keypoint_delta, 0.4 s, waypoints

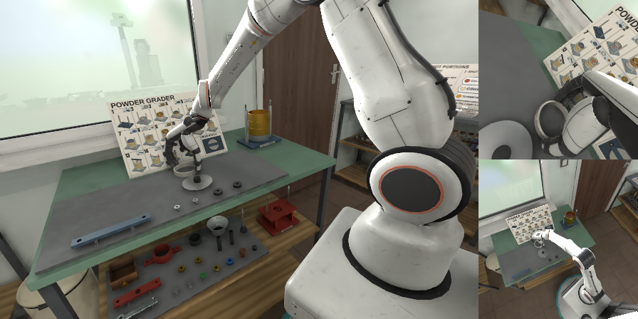R -223 357 728, 1 100 0, -91 0 41, 85, tips 21 14 177, 34 120 178, 9 121 178, -14 57 90, -30 56 81. Base. Camera 392, -2 43 90, 100 6 0

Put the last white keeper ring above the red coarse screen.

R499470500487500506514500493t500514500i499492499m500490498r499501493l500501495 B500500500
